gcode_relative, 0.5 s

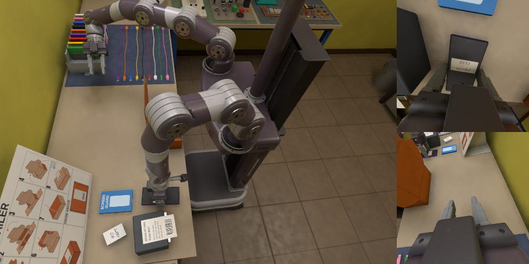R 582 -244 944, 1 79 -62, 100 0 1, 40. L 340 286 778, -1 -1 -100, -9 -100 1, 72. Base. Camera 327 606 1709, -16 -54 -83, -99 14 10

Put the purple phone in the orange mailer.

T2 G91 G1 X0.2 Y0.1 Z48.4 A0.0 B0.0 C0.0 S67.0
